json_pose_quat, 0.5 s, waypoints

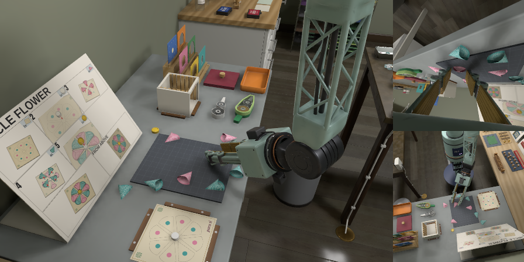R 783 -132 34, 66 -48 -58, 59 81 0, 50. Camera 656 559 666, 22 -75 -62, -96 -28 1
{"arm": {"position": [0.783, -0.132, 0.034], "rotation": [0.433, 0.275, 0.847, -0.142], "gripper": 0.050}}

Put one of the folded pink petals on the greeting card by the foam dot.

{"arm": {"rotation": [0.433, 0.275, 0.847, -0.141], "gripper": 0.034}}
